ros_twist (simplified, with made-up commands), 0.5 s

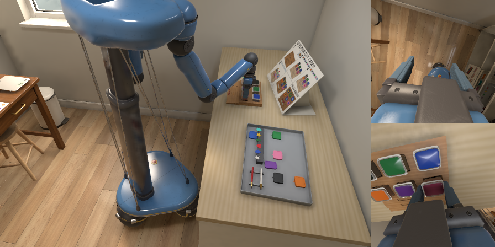R 542 -246 899, 0 0 -100, -77 -64 0, 51. L 245 497 962, 14 25 -96, 70 -71 -8, 94. Base. Camera -569 -1019 1840, 48 57 -67, 76 -65 -1

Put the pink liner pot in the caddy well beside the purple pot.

right_twist: {linear: {x: 0.002, y: 0.000, z: -0.023}, angular: {x: 0.00, y: 0.01, z: 0.00}}
right_gripper: {position: 0.061}
left_twist: {linear: {x: 0.000, y: 0.000, z: 0.000}, angular: {x: 0.00, y: 0.00, z: 0.00}}
left_gripper: {position: 0.094}
cmd_vel: {linear: {x: 0.000, y: 0.000}, angular: {z: 0.000}}
